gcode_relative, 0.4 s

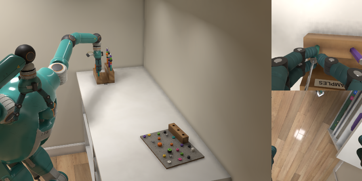R 278 -284 1166, -1 0 -100, 47 88 0, 126, tips 0 -75 146, 12 74 147, -12 74 147. L 83 804 908, 5 -8 -100, -51 85 -9, 0, tips 0 8 145, 12 -7 146, -12 -7 146. Base. Camera 976 -1211 1772, -26 87 -43, 96 29 0

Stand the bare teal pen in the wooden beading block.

T2 G91 G1 X0.0 Y-0.1 Z-10.9 A0.0 B0.0 C0.0 S0.1
T2 M100 (thumb) 0.0 3.5 1.7
T2 M100 (index) 0.0 -2.2 1.3
T2 M100 (middle) 0.0 -2.6 1.3
